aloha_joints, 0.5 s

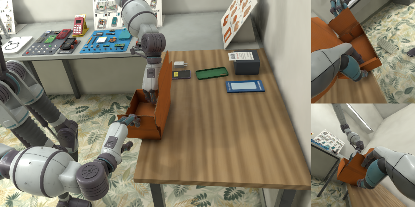R joints 9 25 12 85 112 -82 -90, 537 -299 844, 28 71 -64, 23 60 77, 54, tips 21 21 153, 30 95 155, 6 96 155. L joints 75 30 -97 89 84 -48 -39, 591 -14 779, 3 17 -99, 7 98 17, 4, tips 23 -40 153, 30 -63 154, 6 -66 152. Torso joints 552. Base. Camera 748 -985 1531, -12 77 -62, 99 6 -11
[1.315, 0.521, -1.691, 1.554, 1.470, -0.834, -0.678, 0.03, 0.023, -0.040, 0.153, 0.030, -0.063, 0.154, 0.006, -0.066, 0.152, 0.163, 0.436, 0.214, 1.492, 1.951, -1.429, -1.576, 0.45, 0.021, 0.021, 0.153, 0.030, 0.095, 0.155, 0.006, 0.096, 0.155, 0.552, 0.000, 0.000, 0.000]

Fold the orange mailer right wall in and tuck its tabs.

[1.313, 0.517, -1.694, 1.544, 1.472, -0.837, -0.683, 0.00, 0.029, -0.074, 0.140, 0.028, -0.038, 0.140, 0.006, -0.063, 0.151, 0.269, 0.436, 0.108, 1.437, 1.937, -1.512, -1.568, 0.46, 0.021, 0.021, 0.153, 0.030, 0.096, 0.155, 0.005, 0.095, 0.155, 0.551, 0.000, 0.000, 0.000]
